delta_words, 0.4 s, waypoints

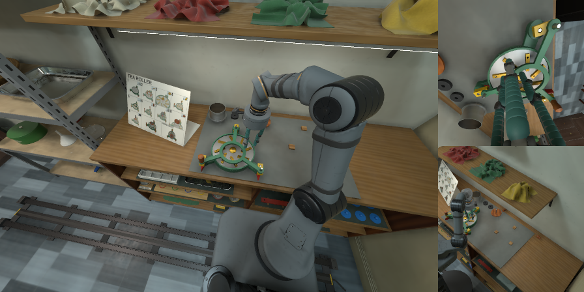R 149 563 435, 1 100 0, 27 0 -96, 41. Base. Camera 674, 0 81 59, 100 0 0

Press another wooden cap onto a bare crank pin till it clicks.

R right 2 away 1 tipaway 0 B501413504
